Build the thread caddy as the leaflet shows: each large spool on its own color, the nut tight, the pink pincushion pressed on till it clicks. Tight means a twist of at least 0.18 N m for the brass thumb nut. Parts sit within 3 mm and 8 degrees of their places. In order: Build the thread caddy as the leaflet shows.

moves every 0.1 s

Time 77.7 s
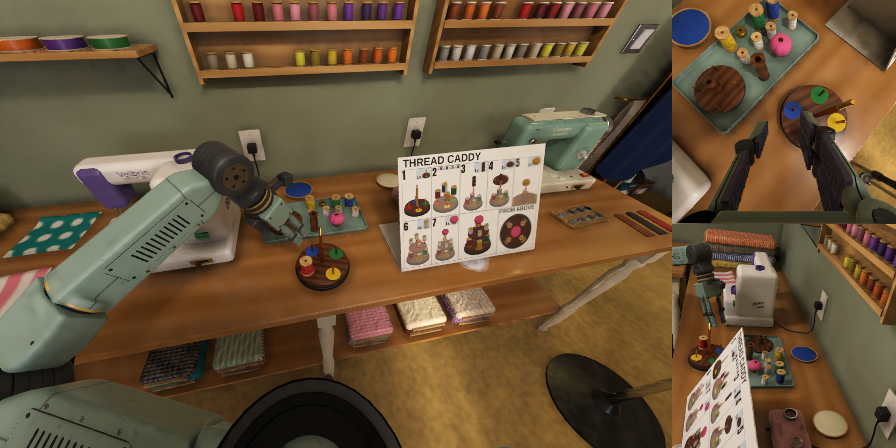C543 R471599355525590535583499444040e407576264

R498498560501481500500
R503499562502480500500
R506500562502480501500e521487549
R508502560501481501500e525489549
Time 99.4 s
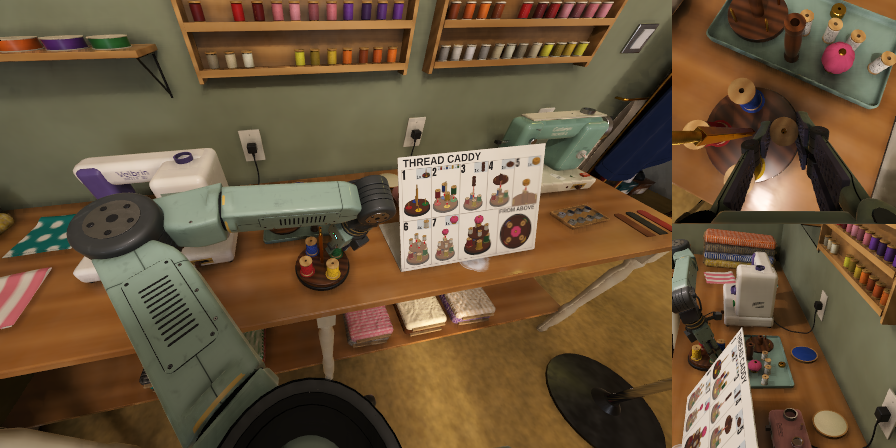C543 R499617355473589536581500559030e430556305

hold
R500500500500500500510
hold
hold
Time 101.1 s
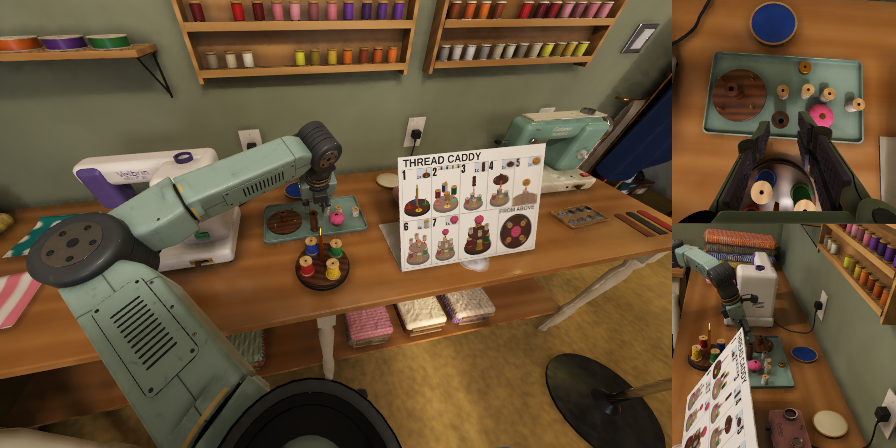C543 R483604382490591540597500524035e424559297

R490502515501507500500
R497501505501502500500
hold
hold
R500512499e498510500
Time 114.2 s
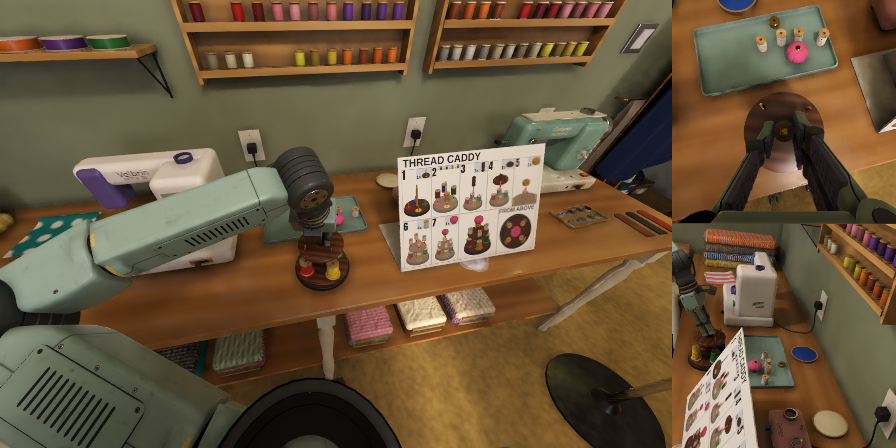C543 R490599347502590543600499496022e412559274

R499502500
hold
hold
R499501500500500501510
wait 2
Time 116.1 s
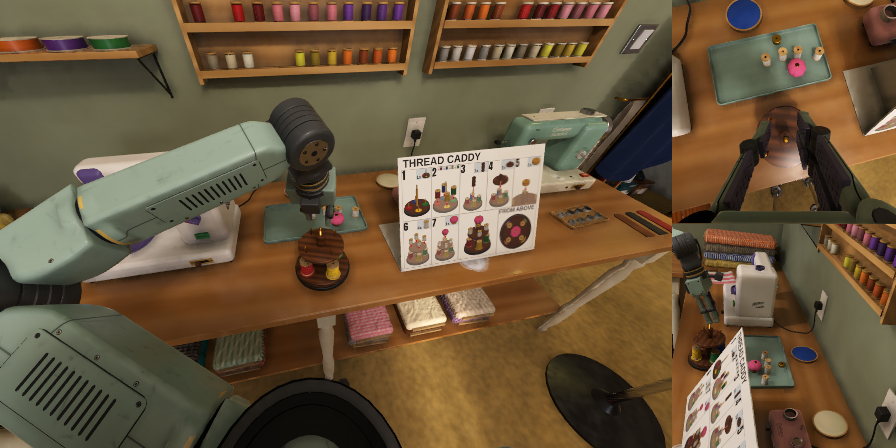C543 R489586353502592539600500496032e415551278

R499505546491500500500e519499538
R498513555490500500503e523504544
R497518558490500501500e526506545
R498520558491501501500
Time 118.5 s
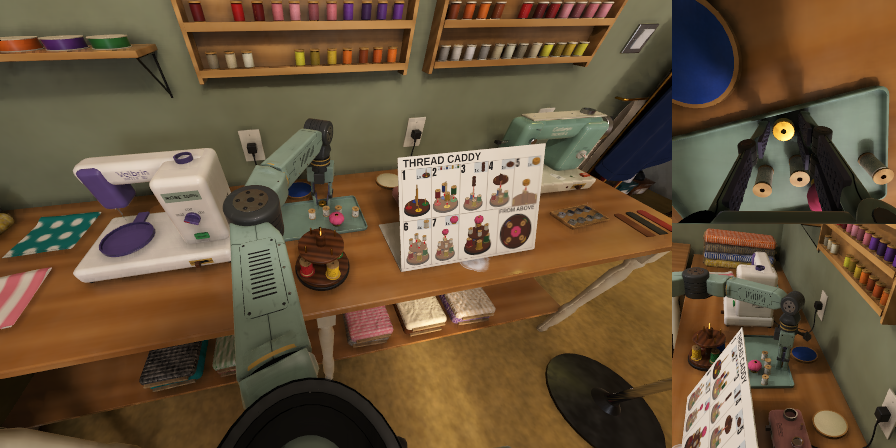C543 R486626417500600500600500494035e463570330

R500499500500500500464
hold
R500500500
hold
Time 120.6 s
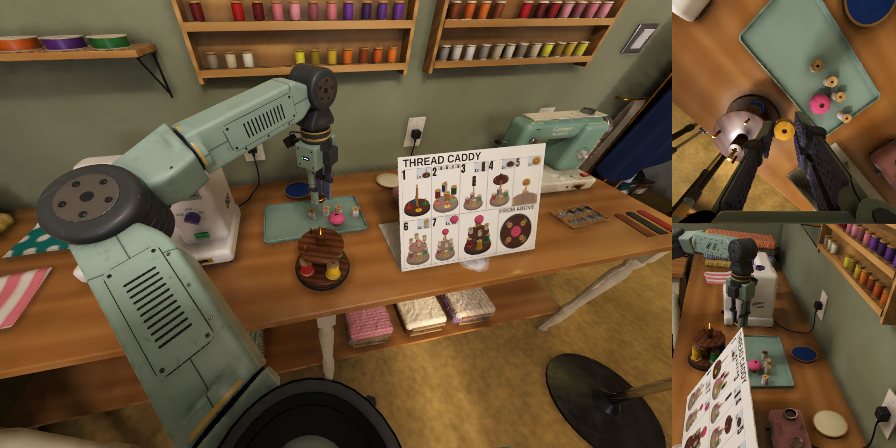C543 R488587373500600501550499587026e432543300

R502479445498460499500
R502489454498466499500e487485470
R502502467498475499500e488504485
R501514482498486499500e490513495
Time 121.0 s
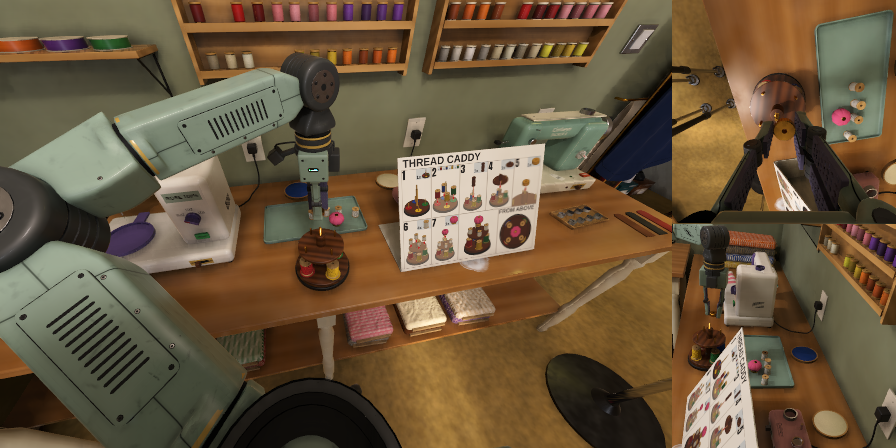C543 R489581350500600501494499600026e426538287

R500519494499495500500e494512500
R501513500
R501505500
R500500500
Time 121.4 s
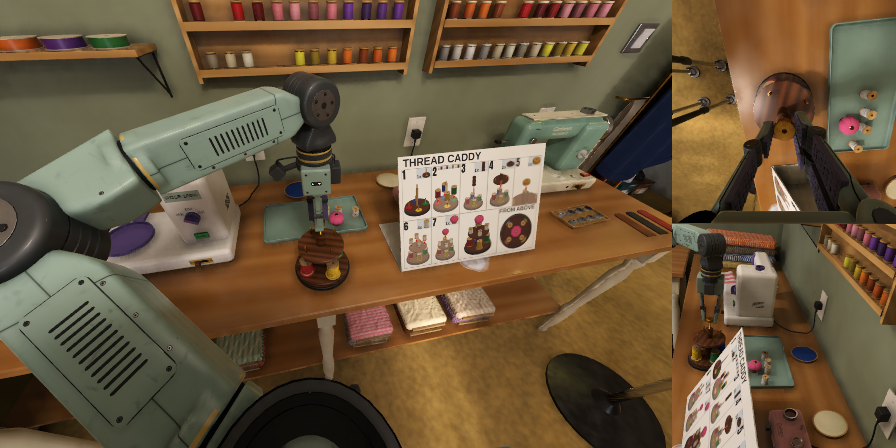C543 R489586348500600500489500599026e424540287

hold
hold
hold
R500501500
R501503500
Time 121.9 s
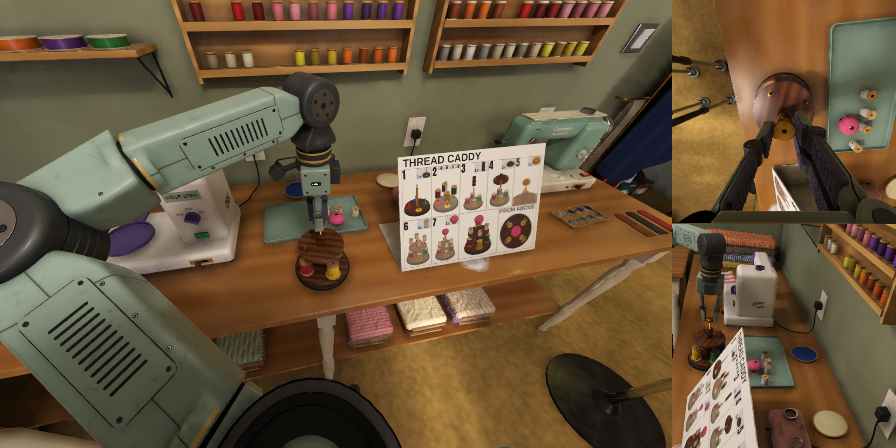C543 R489587348500600500490500599026e424541287

R501505500
R500506500
R499508500
R500510500
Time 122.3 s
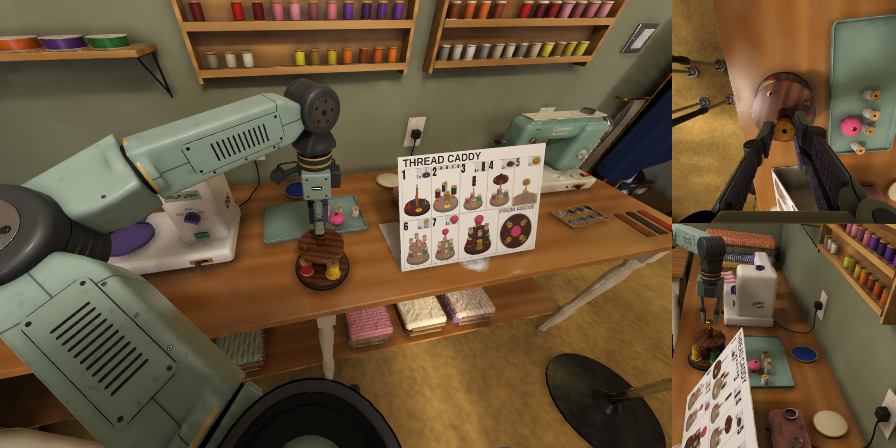C543 R489589348500600500490500599026e424542288

R500510500
R500508500
R500504500
hold
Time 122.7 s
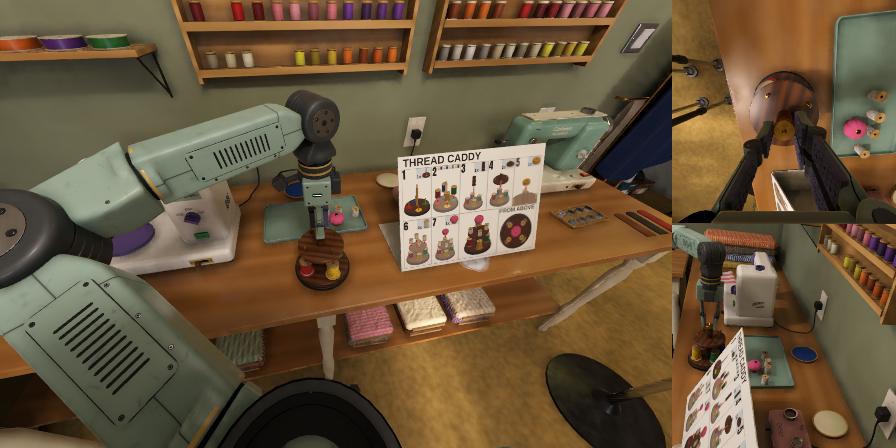C543 R490593348500600500490500599026e423543288

R499500500500500500500
hold
R499500500500504500500
R499500500500524500500
R499500501500546500500
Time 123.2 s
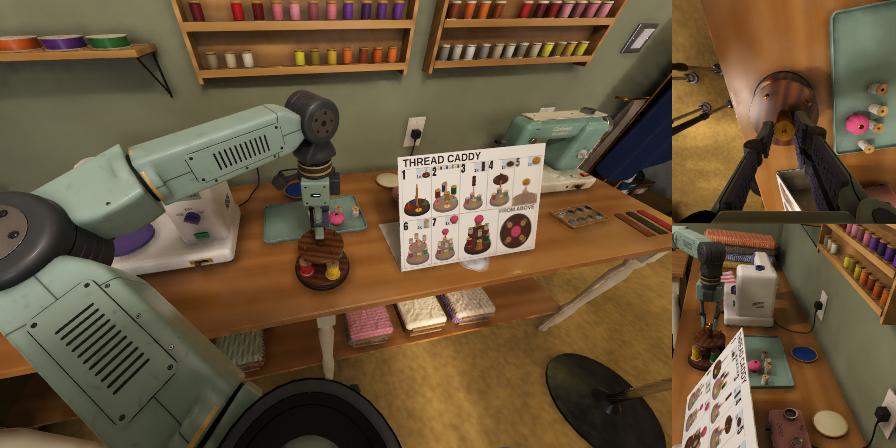C543 R489593348500600500505500600026e423545288

R499500501500557500500e496525511
R499500501501559500500e498516507
R499500501501559500500e500506503
R499500501501559500500e501497499
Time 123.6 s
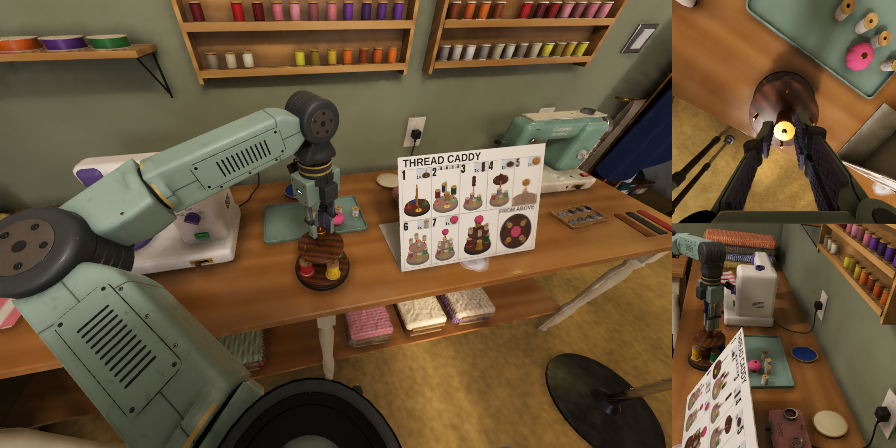C543 R489593348500600500580500560026e422551292

R499500501500558500500e500500500
R500500501501560500500e500498499
R500500501501558500500
R500500501500559500500e500499500
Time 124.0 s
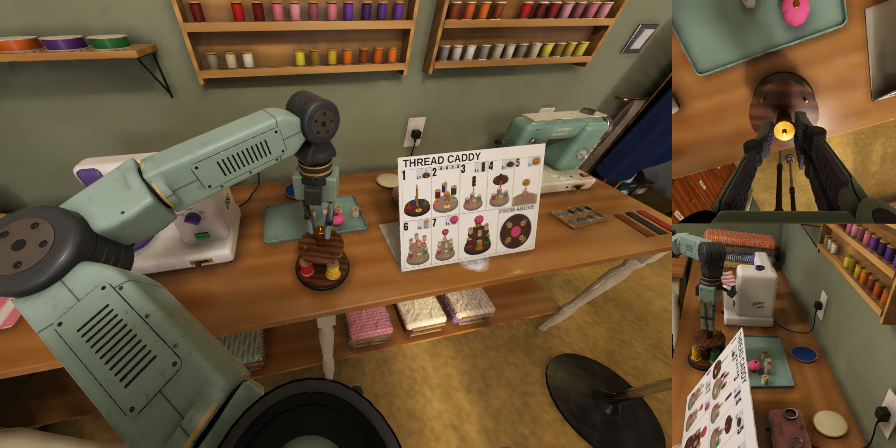C543 R490593349500600500599500489026e422552292

R500500501500560500500e500500500
R500500501501559500500e500497498
R500500500501559500500
R500500500501559500500e500499499
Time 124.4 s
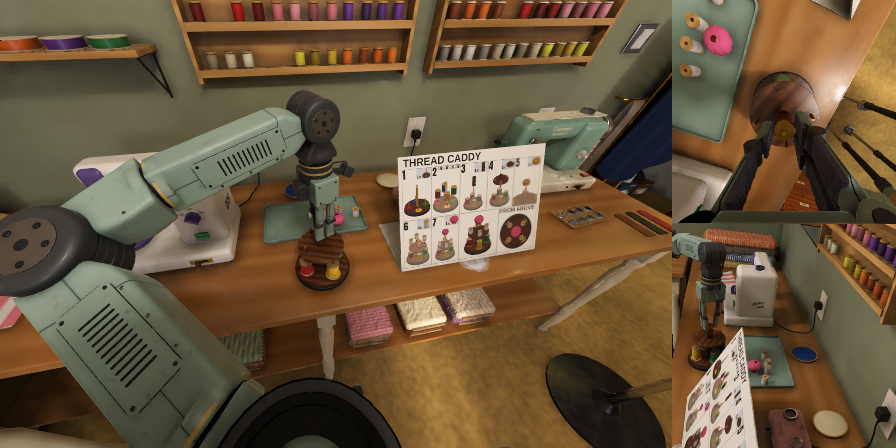C543 R490593349500600500545500411026e422552292

R500500500500559500500e500497499
R500500500500558500500e501494498
R500500500501560500500e500501500
R500500500501558500500e500499499
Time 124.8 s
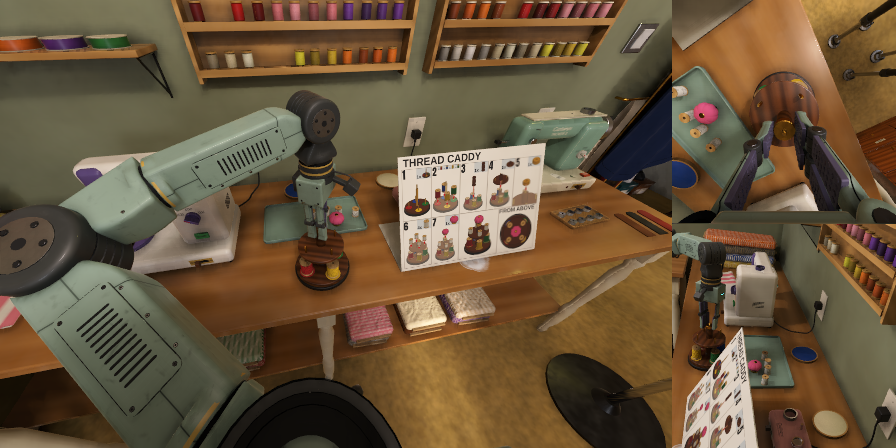C543 R490593348500600500470500405026e422551292

R500500500501559500500e500502501
R500500499501558500500e499500499
R499500500500558500500e499502500
R499500500500558500500e500499499
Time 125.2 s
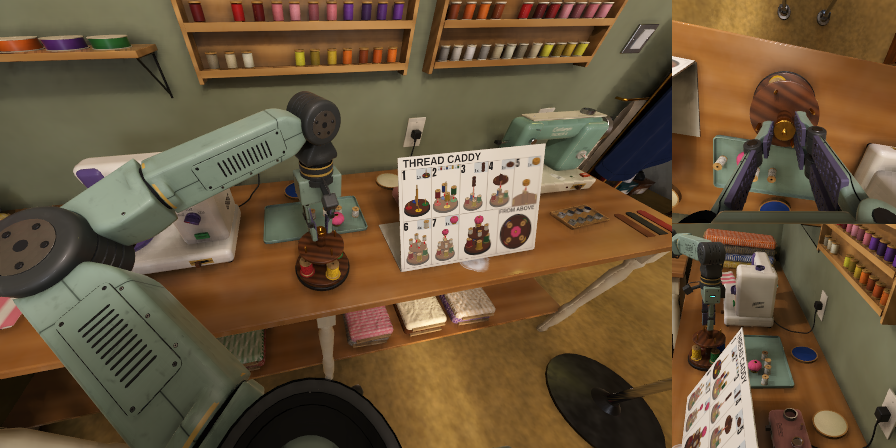C543 R490593348500600500404500473026e422552292

R499500500501558500500
R499500500501554500500
R499500500500534500500e499511504
R499500500500512500500
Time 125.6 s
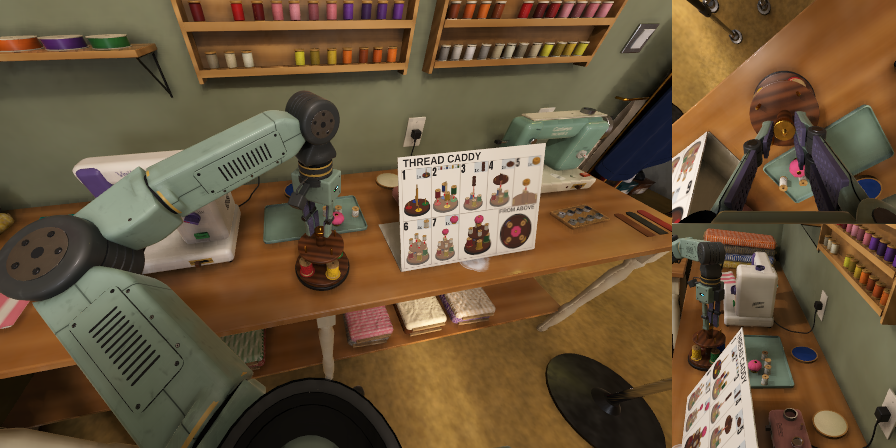C543 R490593348500600500410500544026e422555293

hold
hold
R499500500500500500510
hold
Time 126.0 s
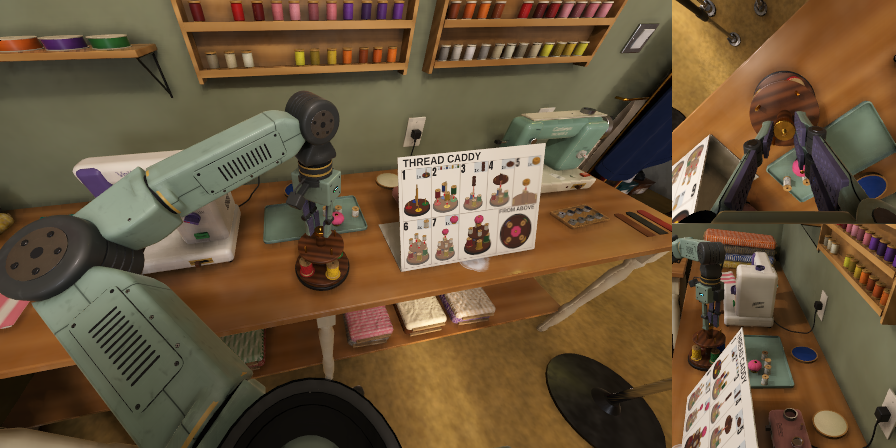C543 R490593348500600500412500547026e422556293

hold
hold
R501500500500495500500
R501500500500475500500
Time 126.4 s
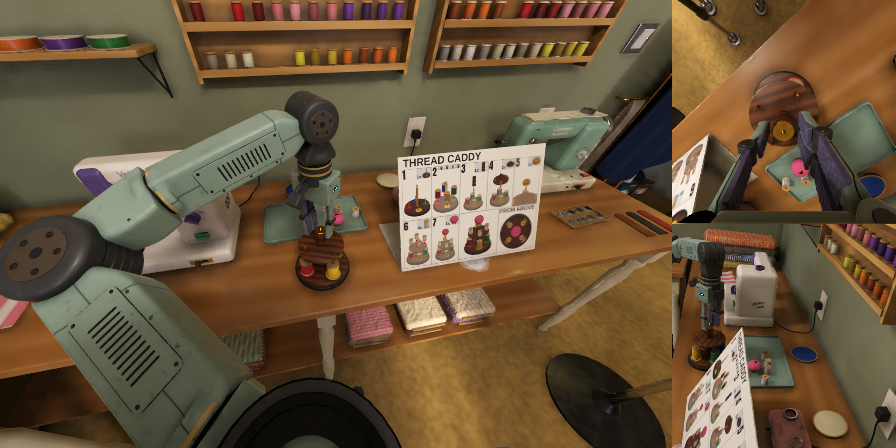C543 R490593348500600500411500546036e422555293

R501500500500454500500
R500500500499444500500
R500500500500441500500e504475490
R501500500500441500500
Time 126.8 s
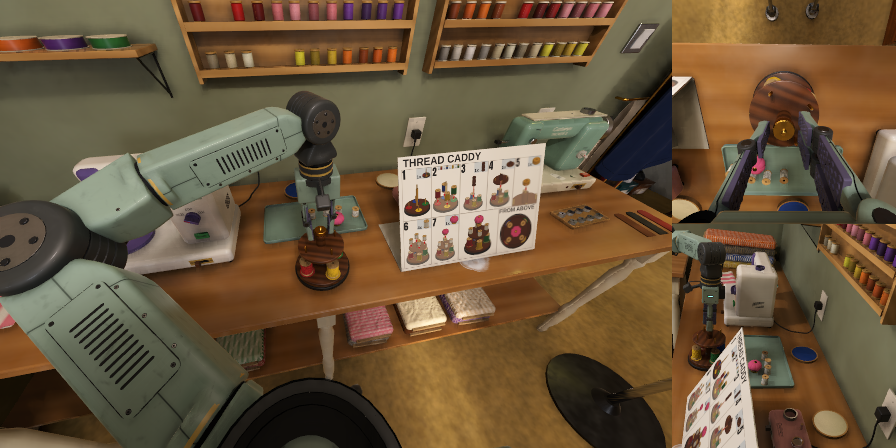C543 R490593348500600500402500479036e423546290

R501500500500443499500e503485494
R500500501500443499500e501493497
R499500501500442500500e500501501
R500500501500442500500e501499500
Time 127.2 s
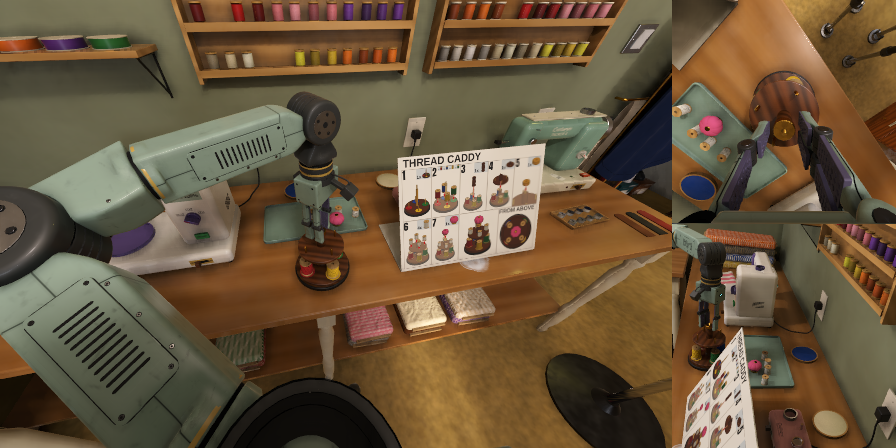C543 R490593348500600500463500407036e423543288

R500500501500441500500e500501501
R500500501500441500500e499502501
R500500501500442500500e500500500
R499500500500441500500e499502500
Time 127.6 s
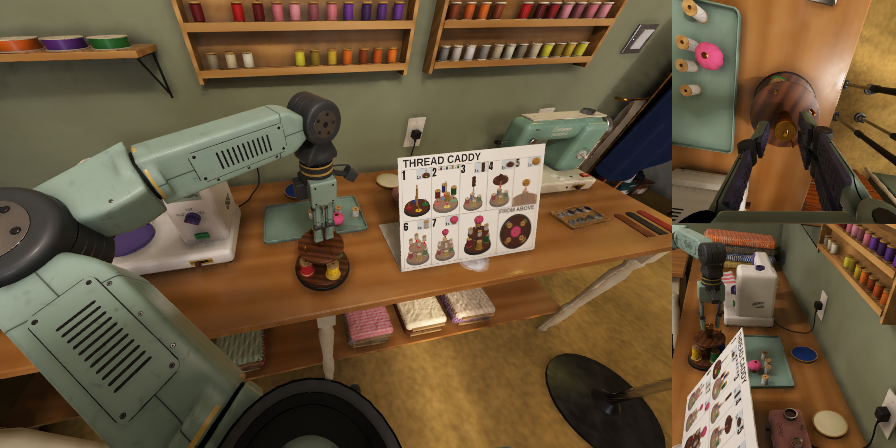C543 R490593349500600500547500412036e424542288

R499499500500441500500e499500498
R499500500500443500500e499502500
R499500500500442500500e499501499
R500500500500443500500e499500499
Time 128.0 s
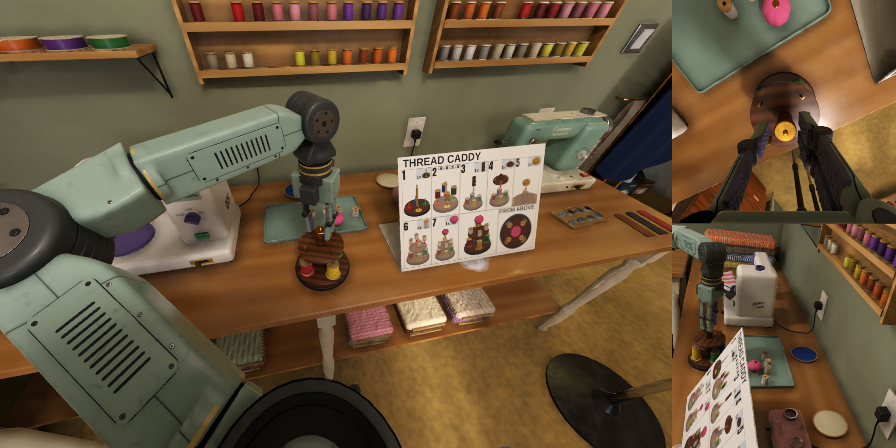C543 R489593349500600500598500481036e423543288

R500500499500442500500e500497498
R500500499500441500500e500498498
R500500499500442500500e499501499
R500500500500441500500e500499499
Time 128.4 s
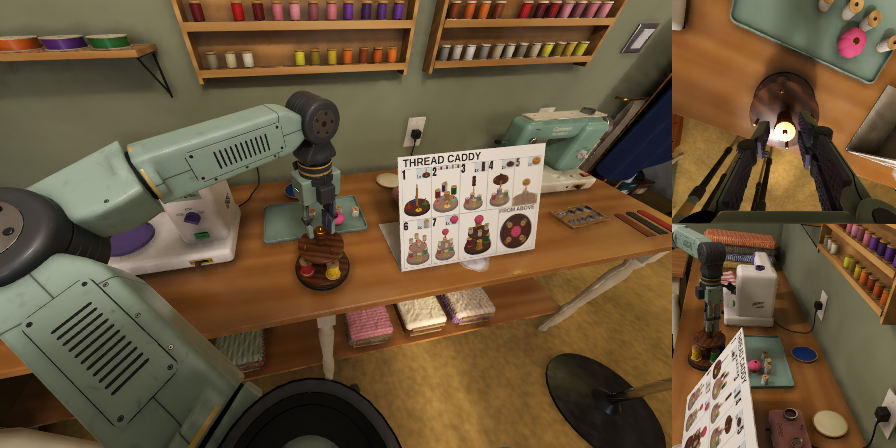C543 R489593349500600500584500555036e423542288

R500500500500442500500e499501500
R500500499500441499500e500499499
R500500499500446499500e499503501
R500500500499466500500
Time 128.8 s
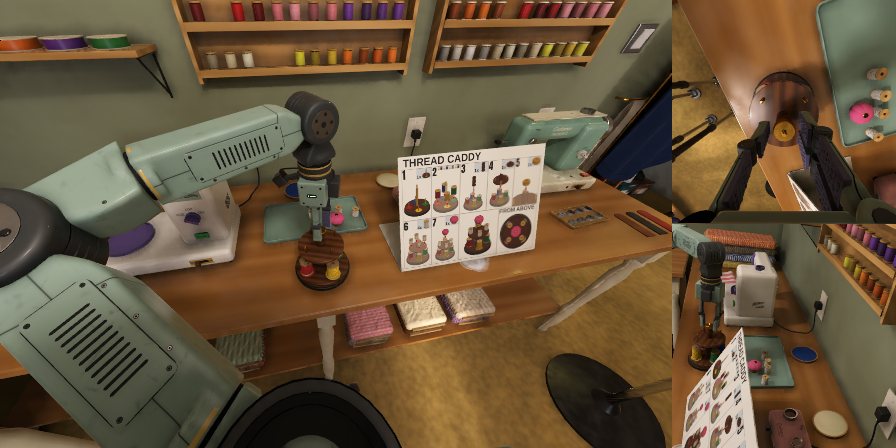C543 R489593348500600500503500600036e423543287

R500501500499488500464
R500500500500498500500
hold
hold
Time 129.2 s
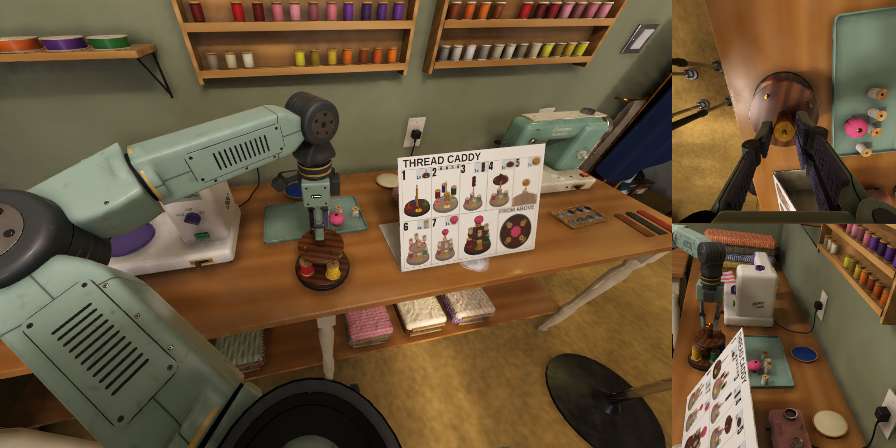C543 R489593348500600500492500600027e423543287

hold
hold
R500500500500504500500
R500500500500525500500e498513506
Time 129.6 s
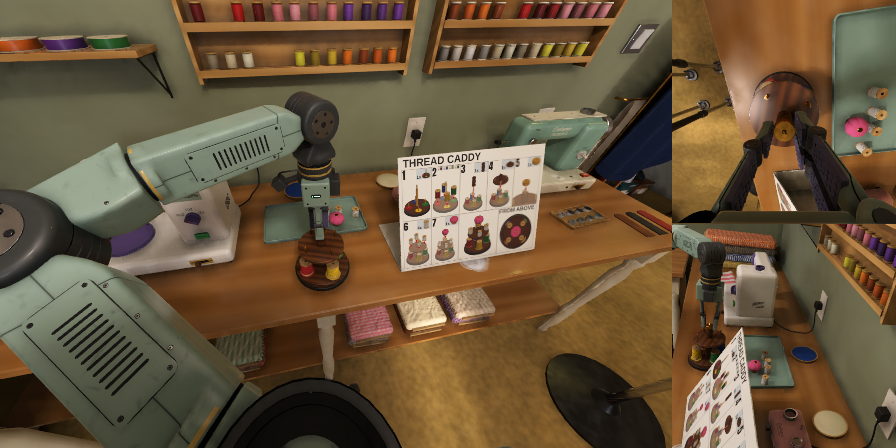C543 R489593348500600500495500600026e423543288

R500500501500547500500
R500500501500556500500
R500500501500558500500e498514506
R500500500500560500500e499508503
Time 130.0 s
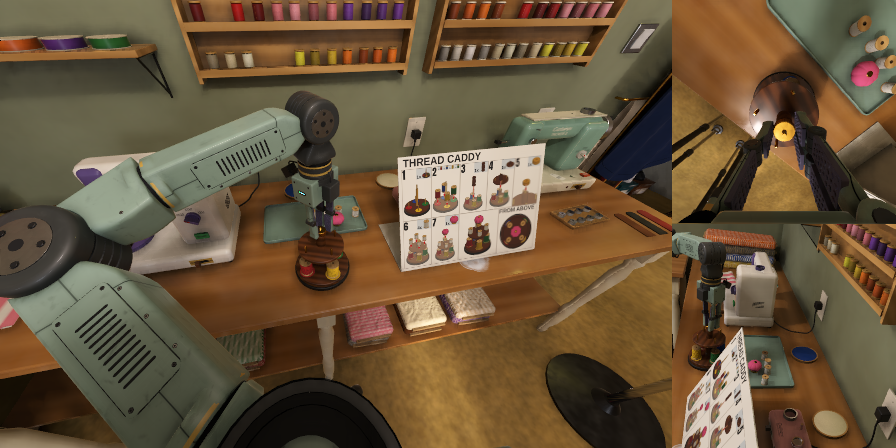C543 R489593349500600500558500582026e422551291

R500500500501559500500e500498499
R500500500500560500500e500500500
R500500500500560500500e500498499
R500500500500559500500
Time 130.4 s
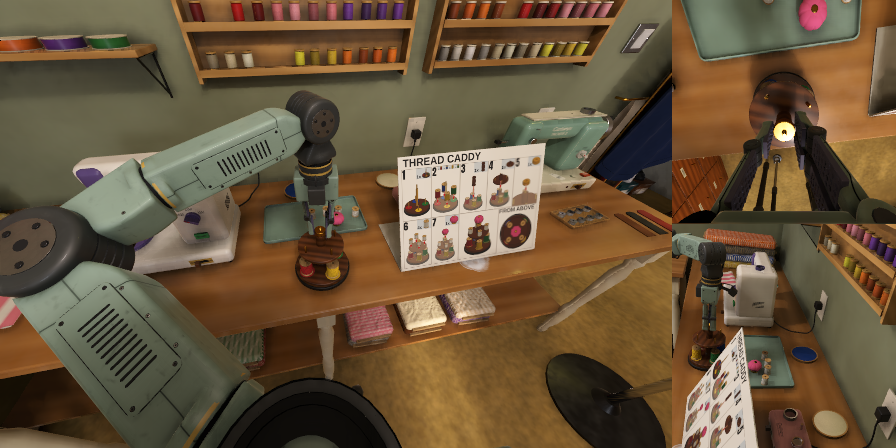C543 R490593349500600500600500496026e422551291

R500500500500559500500e500499500
R500500500500560500500e500500500
R500500500500558500500e500498499
R499500500500560500500e500503501
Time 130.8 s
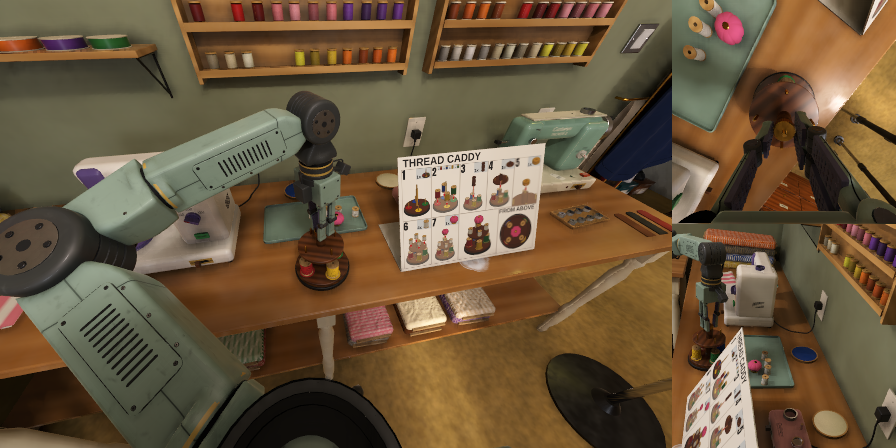C543 R490593349500600500560500420026e422551292

R499500500500560500500e500499499
R499500500500560500500e500500500
R499500500501558500500e500497498
R499500500501559500500e500501500
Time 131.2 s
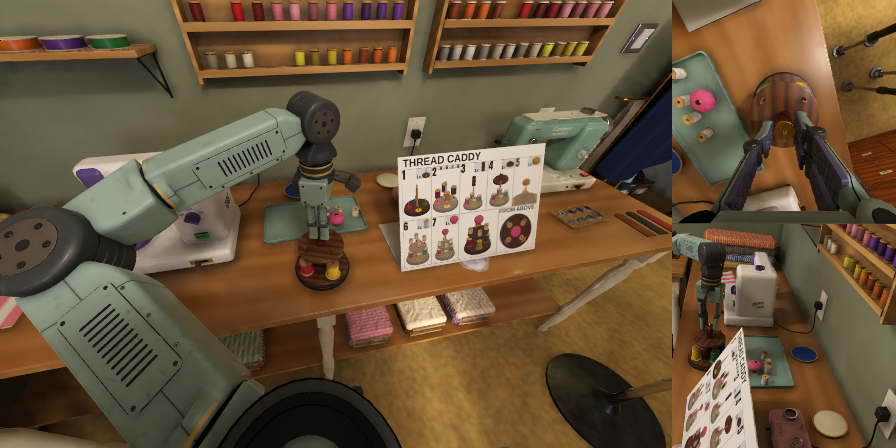C543 R490593348500600500475500403026e422551292

R499500500501559501500e500498499
R499500500501558501500e500501501
R499500500501559500500e499499498
R499500500500559500500e500501500
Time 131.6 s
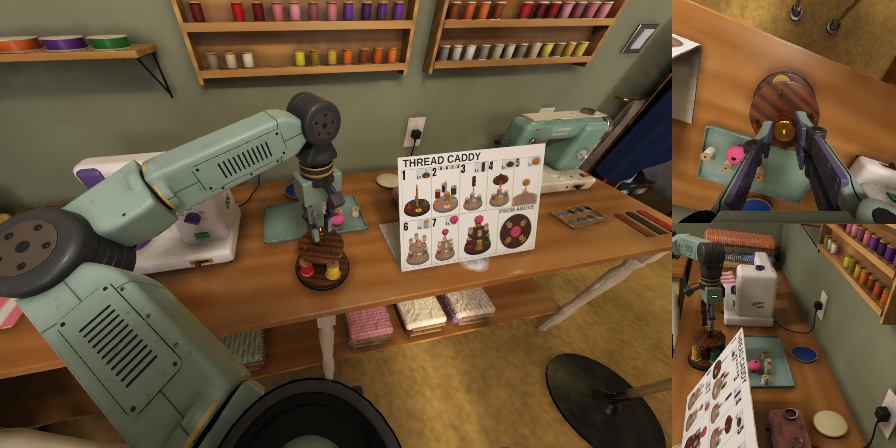C543 R490593348500600500409500458026e422551292

R499500500500560500500e500499499
R499500500500559500500
R499500500501555500500
R499500500500534500500
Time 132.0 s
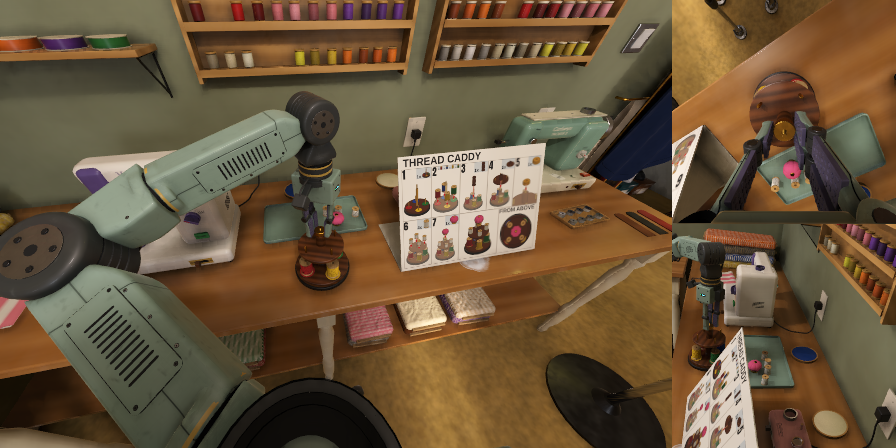C543 R490593348500600500406500533026e422555293

R500500500500512500500
hold
hold
R500500500500500500510
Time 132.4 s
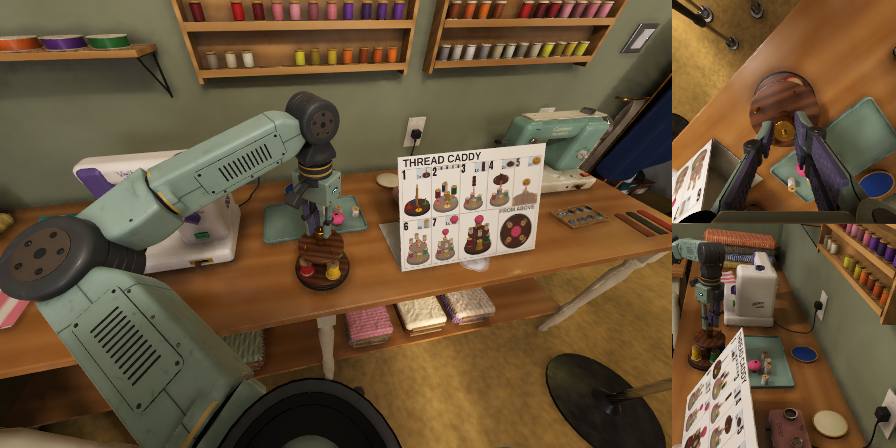C543 R490593348500600500414500551026e422556293

hold
hold
hold
hold
hold
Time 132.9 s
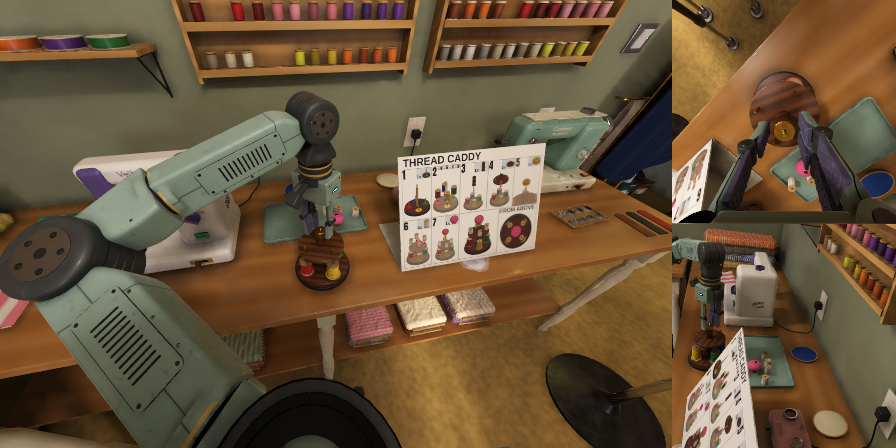C543 R490593348500600500414500551036e422556293

R500500500500487500500e500491496
R500500500500464500500
R500500500500448500500
R501500501500441500500
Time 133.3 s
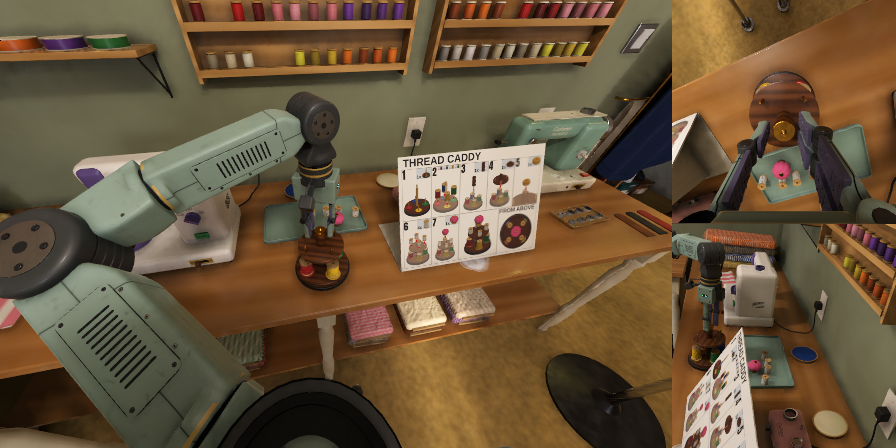C543 R490593348500600500402500518036e422550291

R501500501500442500500
R500499501500441500500
R500499500500441500500e502489495
R500500500500441499500e500498498
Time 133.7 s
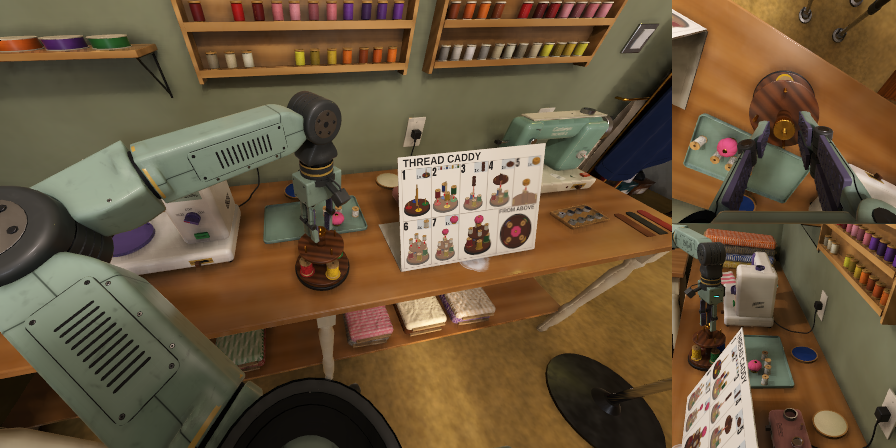C543 R490593348499600500423499436036e424542288

R500501501500441499500e500500500
R500500501500442500500e500502502
R500500501500441500500e501499500
R500500501500441500500e499502500
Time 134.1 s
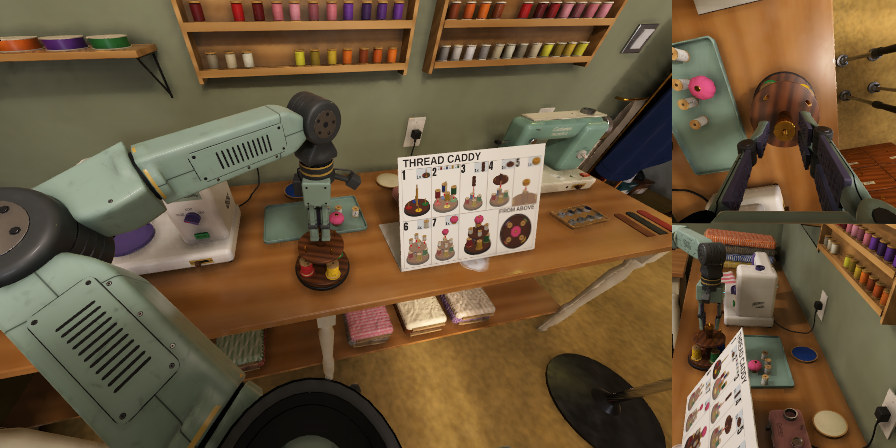C543 R490593349500600500513500401036e424542288

R499500500500441500500e500500500
R499500500500441500500e499501500
R499500500500441500500e499501500
R500500500500440500500e500499499
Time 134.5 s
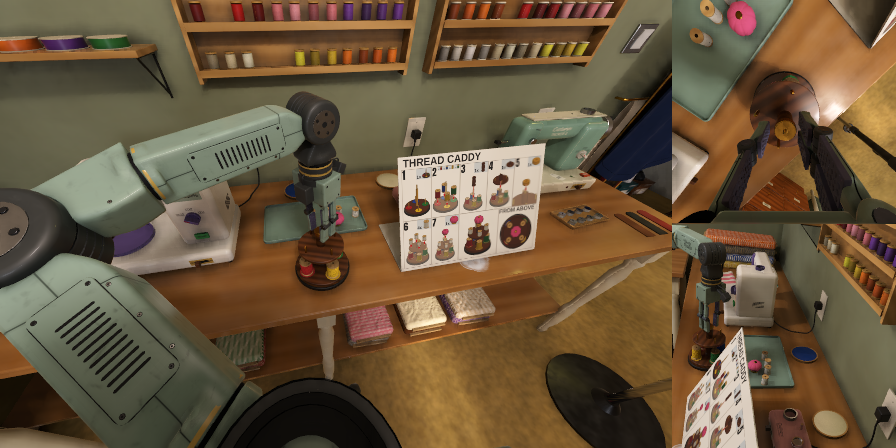C543 R490593349500600500585500448036e423543288

R500500500500442500500e499502500
R499500500500441500500e500499499
R499500500500442500500e499501499
R500500499500441500500e499501499
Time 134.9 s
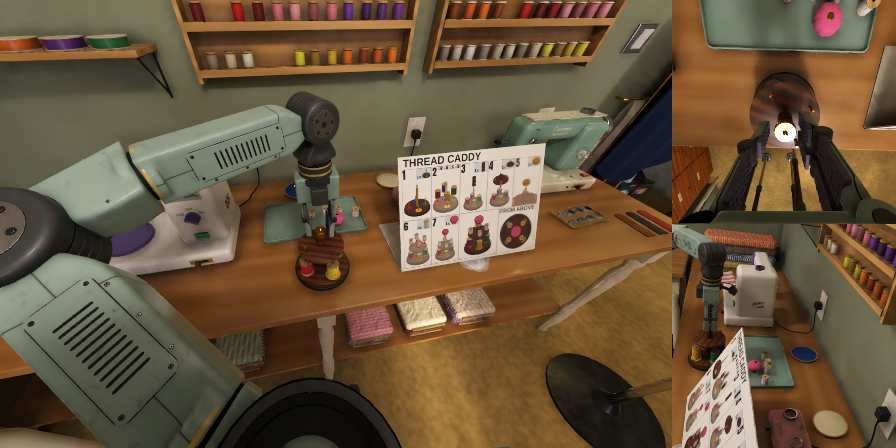C543 R489593349500600500594500533036e423543288

R500500499500442500500e499500499
R500500499500442500500e499501500
R500500499500440500500e500498499
R500500500500441500500e500498499
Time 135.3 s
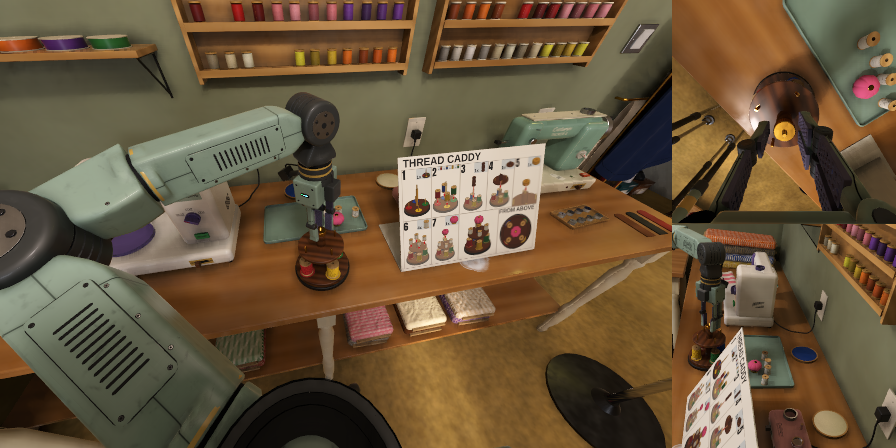C543 R489593348500600500534500594036e423543287

R500500500500455500500e500501500
R500500500500477499500
R500500500500494499464
hold
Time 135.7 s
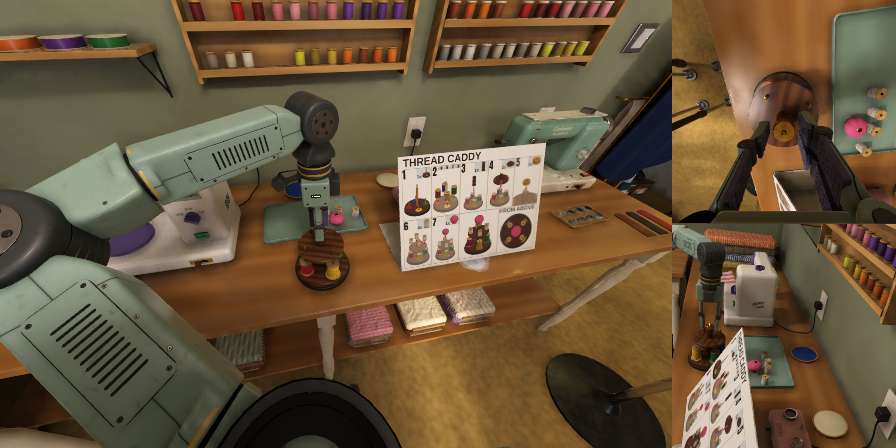C543 R489593348500600500493500600036e423543287

hold
hold
R500500500
hold
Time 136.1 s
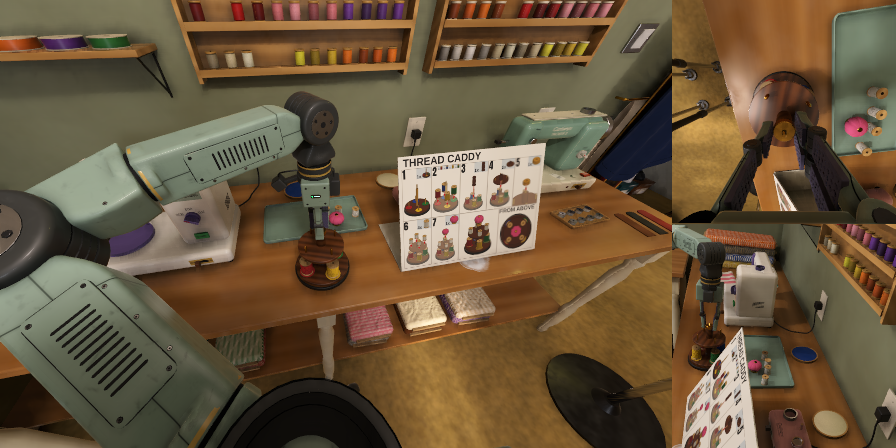C543 R489593348500600500493500600026e423543287

R500500500500514500500
R500500500500537501500
R500500501500553501500
R500500501500558500500
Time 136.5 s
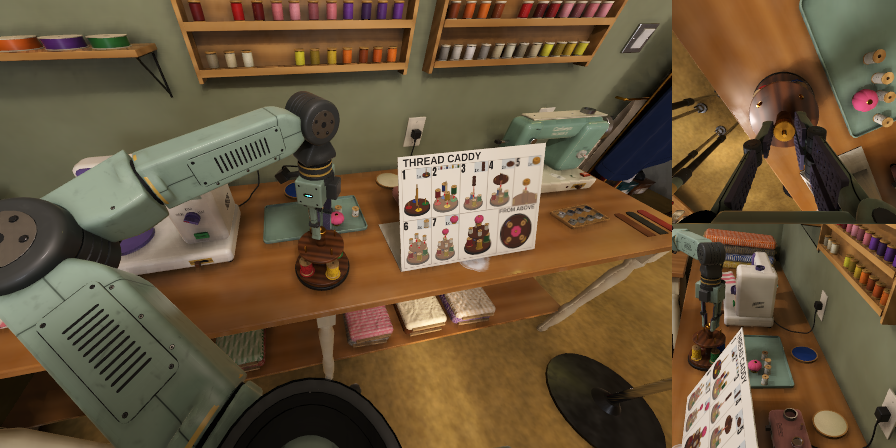C543 R489593348500600500540500592026e422547290

R500500500500558500500e499511505
R500500500500560500500e499507503
R500500500500559500500e500501501
R500500500500558500500e500502501
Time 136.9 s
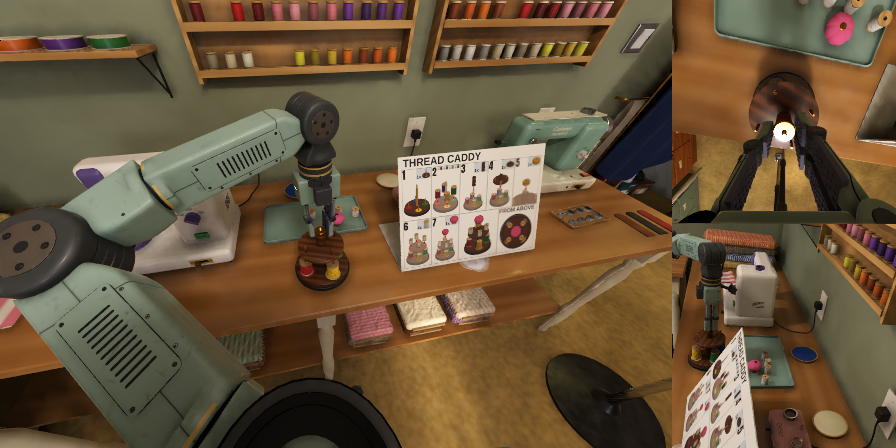C543 R490593349500600500596500527026e422551291

R500500500500559500500e501498500
R500500500500560500500e500502501
R500500500500559500500e500499500
R500500500500558500500e501497500
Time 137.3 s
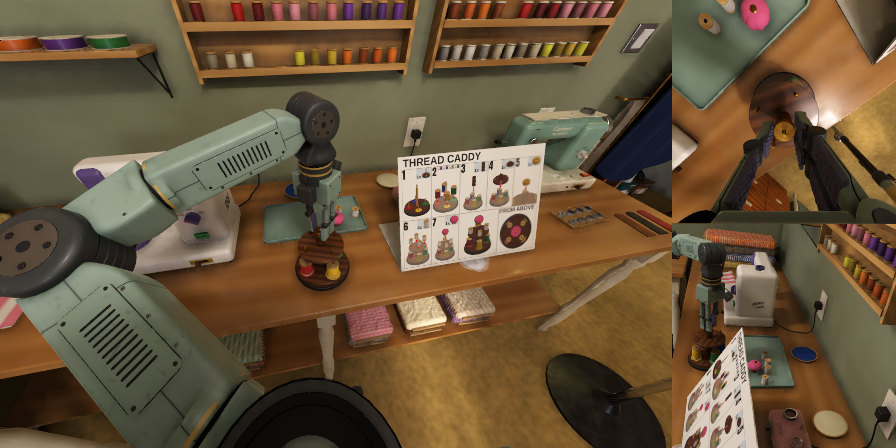C543 R490593349500600500582500442026e422551292

R500500500500558500500e500498499
R499500500500560501500e500500500
R499500500501560501500e500500500
R499500500501559500500e500501500
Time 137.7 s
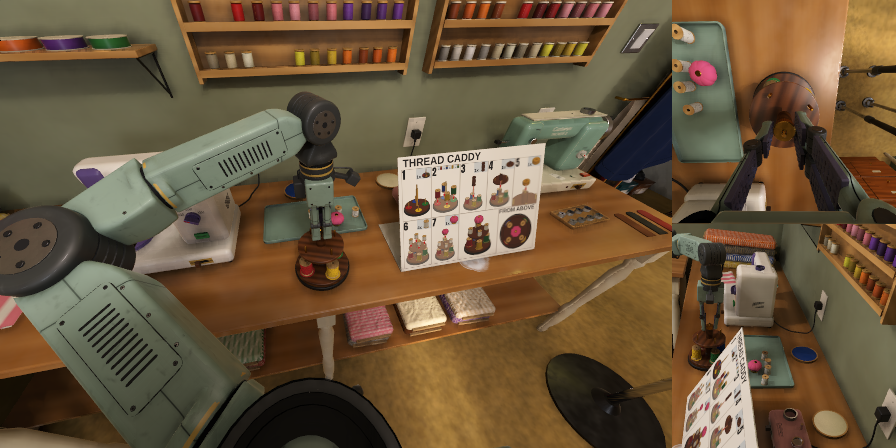C543 R490593348500600500507500400026e422551292

R499500500500559500500e500500500
R499500500500559500500e500501500
R499500500501560500500e500501500
R499500500501559500500e500501500
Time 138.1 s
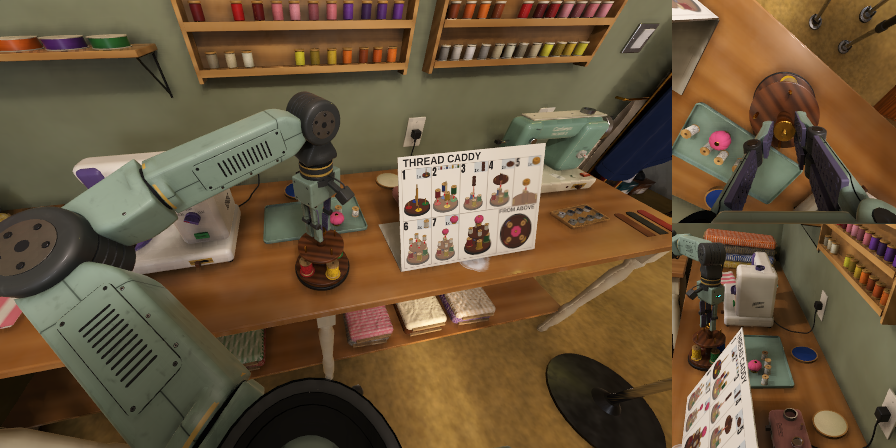C543 R490593348500600500434500425026e422551292

R499500500501558500500e500499499
R499500500501558500500e500497498
R499500500501560500500e500499499
R499500500500560500500
